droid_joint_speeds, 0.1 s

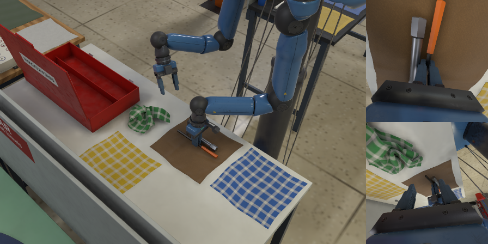R joints -5 1 109 30 -109 -85, 413 -80 154, -8 47 -88, -99 -17 0, 59. L joints -17 -11 101 0 -90 -43, 350 135 15, 0 0 -100, 86 51 0, 10. Torso joints 817. Base. Camera 756 1179 1305, -21 -66 -72, -96 28 3

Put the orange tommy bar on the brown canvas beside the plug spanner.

[0.00, 0.00, 0.01, 0.00, 0.00, 0.00, 0.37, 0.00, -0.01, 0.01, 0.00, 0.00, 0.00, 0.73, 0.000, 0.000, 0.000, 0.00]
